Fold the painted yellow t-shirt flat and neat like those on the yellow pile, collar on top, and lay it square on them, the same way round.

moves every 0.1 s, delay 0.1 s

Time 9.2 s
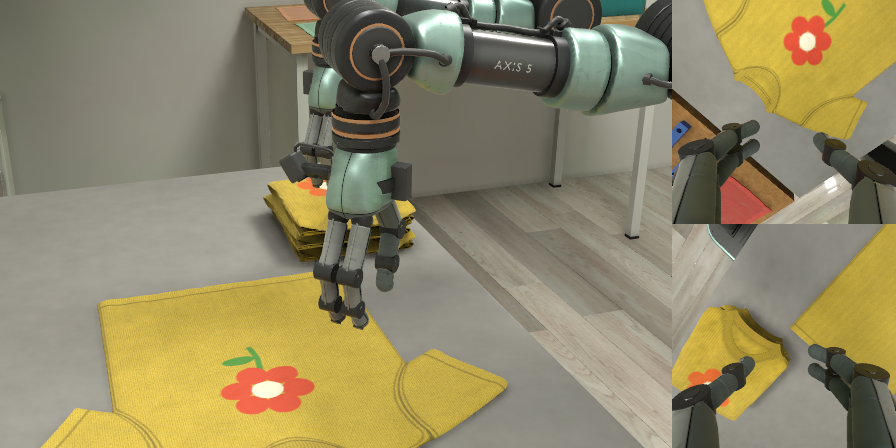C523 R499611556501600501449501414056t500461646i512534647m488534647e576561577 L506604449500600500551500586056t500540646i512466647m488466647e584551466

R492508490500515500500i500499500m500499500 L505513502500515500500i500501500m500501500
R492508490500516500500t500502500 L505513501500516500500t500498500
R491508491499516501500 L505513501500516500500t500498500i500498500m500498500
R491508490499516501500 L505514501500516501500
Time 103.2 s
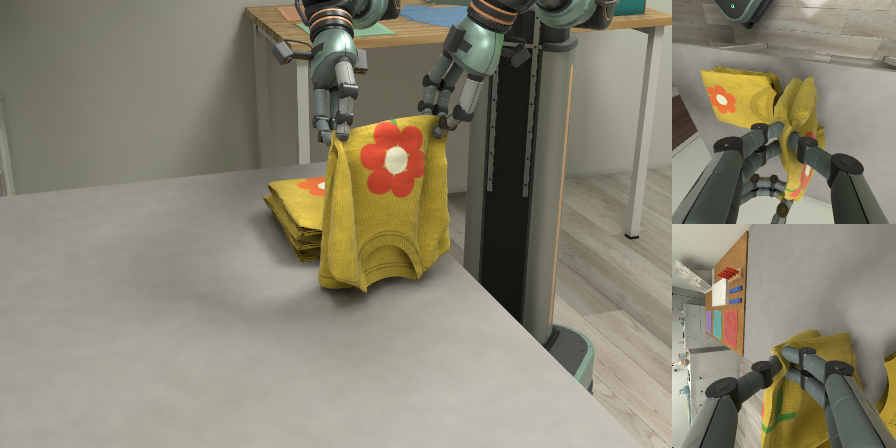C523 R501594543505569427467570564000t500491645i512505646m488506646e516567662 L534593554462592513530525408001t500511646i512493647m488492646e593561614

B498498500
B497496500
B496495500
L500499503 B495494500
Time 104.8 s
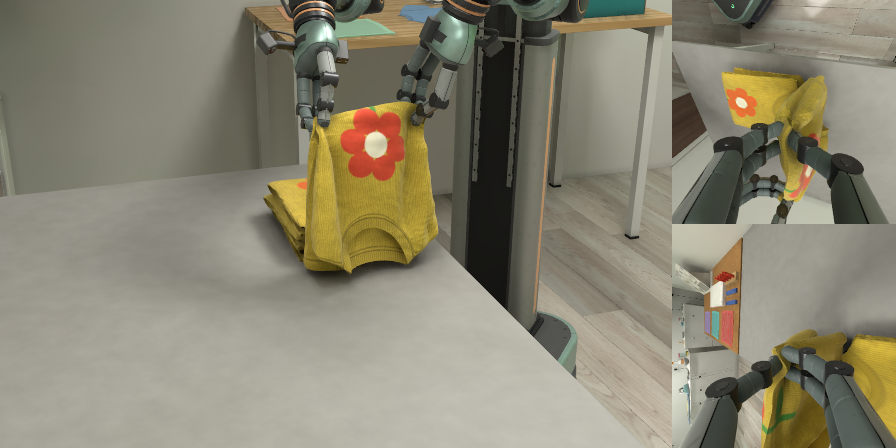C523 R494594559505568427467570563000t500491645i512505646m488506646e509567679 L527593571462592513530525408001t500511646i512493647m488492646e587562631

B489487500
B490488500
B490489500
B490489500
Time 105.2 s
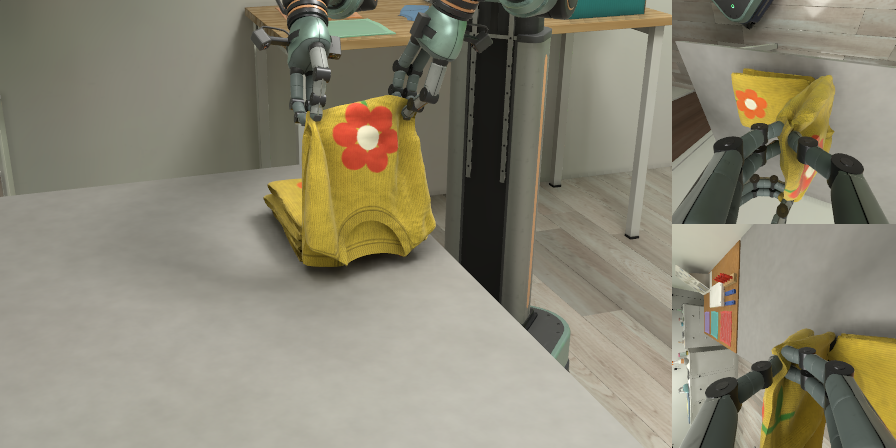C523 R492594566505568427467570563000t500491645i512505646m488506646e507567686 L525593578462592513530525408001t500511646i512493647m488492646e584562637

B490489500
B491490500
B492491500
B493492500
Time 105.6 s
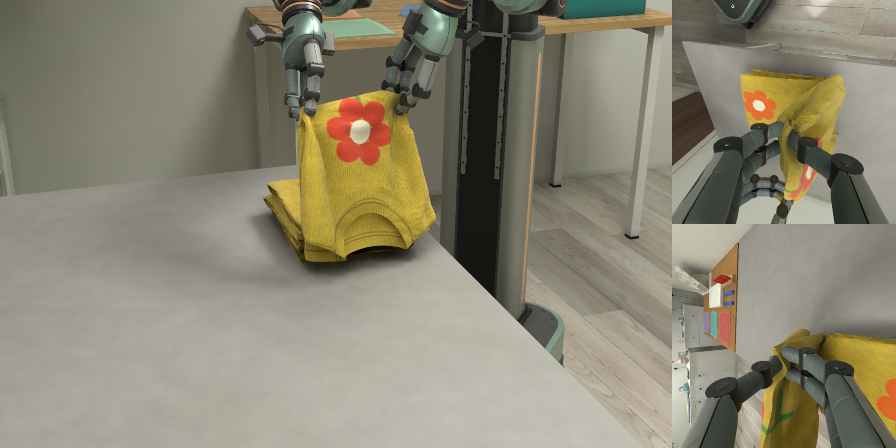C523 R490593572505568427467570563000t500491645i512505646m488506646e505567692 L523593584462592513530525408001t500511646i512493647m488492646e582562643

B494492500
B494493500
B495495500
B496496500
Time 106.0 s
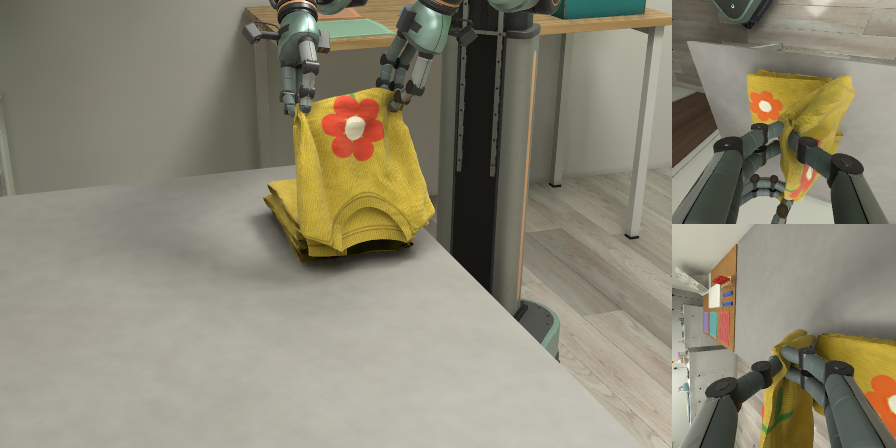C523 R488594576505569427467570564000t500491645i512505646m488506646e503567696 L521594588462592513530525408001t500511646i512493647m488492646e581562648

B497497500
hold
B500499500
hold
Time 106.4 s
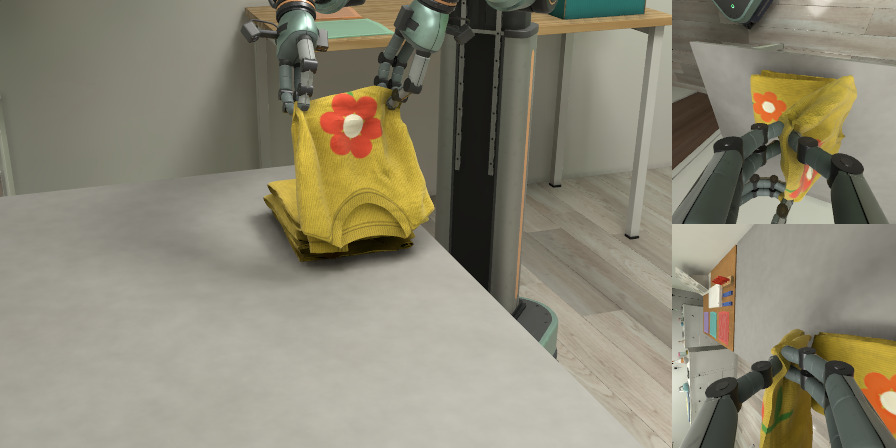C523 R488594578505568427467570563000t500491645i512505646m488506646e502567698 L520593590462592513530525408001t500511646i512493647m488492646e580562649

hold
hold
hold
hold
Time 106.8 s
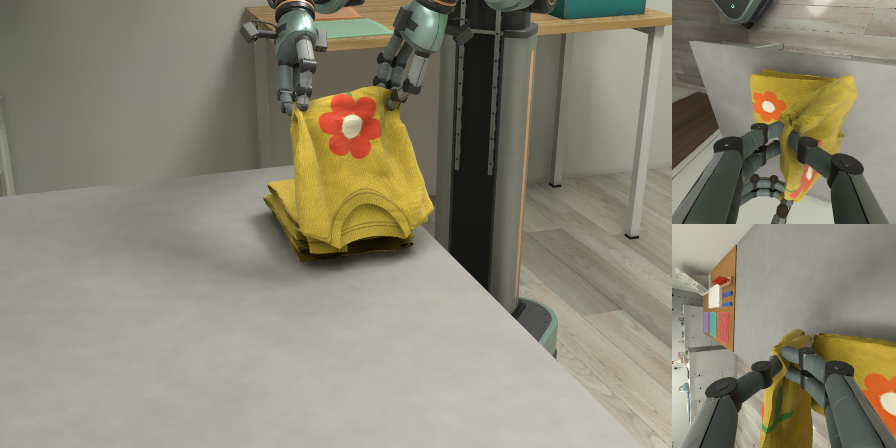C523 R487594578505569427467570564000t500491645i512505646m488506646e502567698 L520594590462592513530525408001t500511646i512493647m488492646e580562649

hold
hold
R498501506 L499501505
R497504509 L497504509
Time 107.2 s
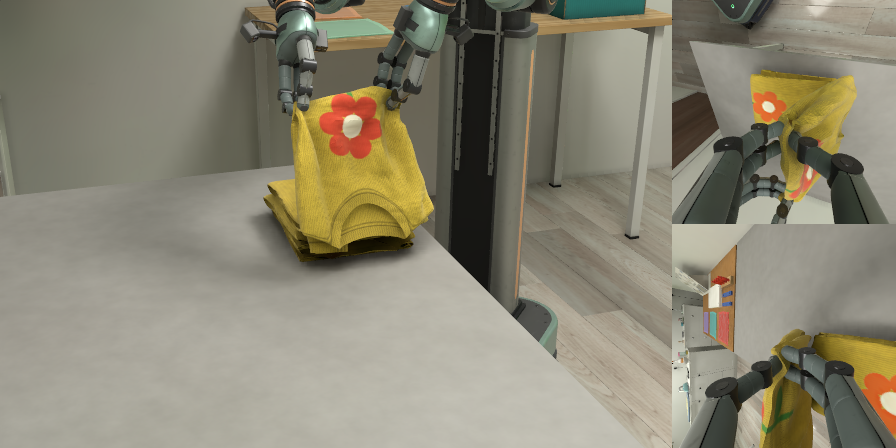C523 R487594578505568427467570563000t500491645i512505646m488506646e502567698 L520594590462592513530525408001t500511646i512493647m488492646e580562649

R496506511 L496506510
R496505511500501500500 L497505510
R496505510 L497505509500501500500
R497505509 L497506509
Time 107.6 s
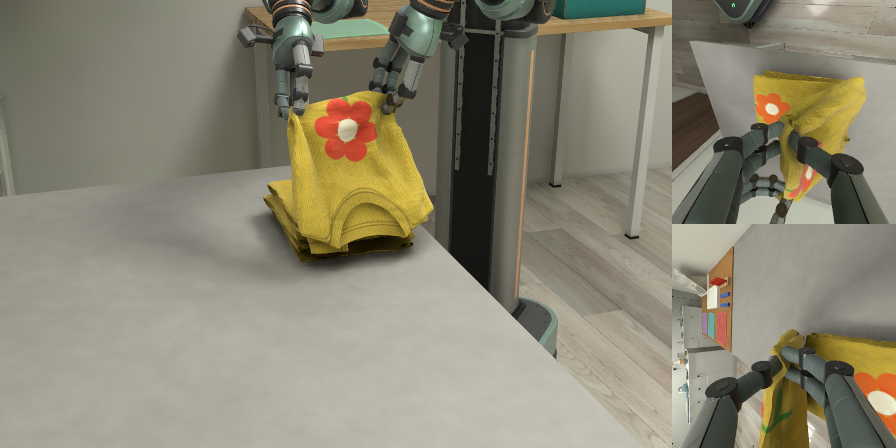C523 R486596582505568427468570564000t500491645i512505646m488506646e503573700 L518596593462592513529525408001t500511646i512493647m488492646e579566651

R497506510 L497506509
R496506510 L497505509
R496506510 L496505510
R496505510500501500500 L496505510
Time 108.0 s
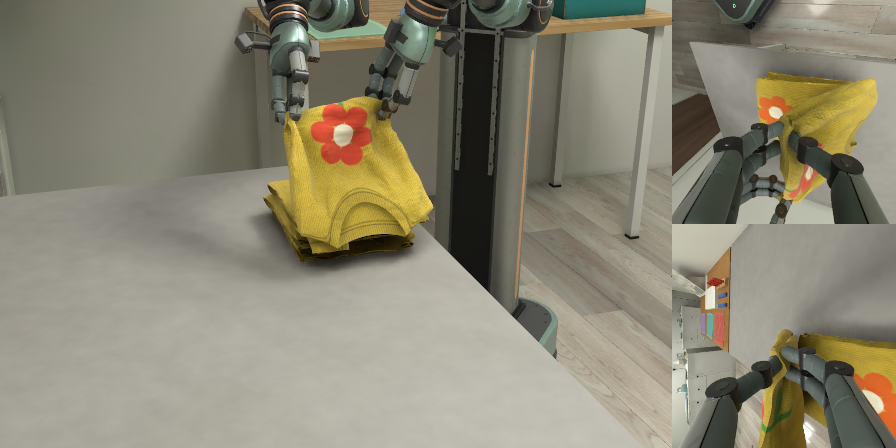C523 R484600586505569427468570564000t500491645i512505646m488506646e503578702 L517599597462592513529525408001t500511646i512493647m488492646e578570654

R496505509 L497506509
R497506509 L497505509500501501500
R497505509 L497505509
R496506510 L497506509
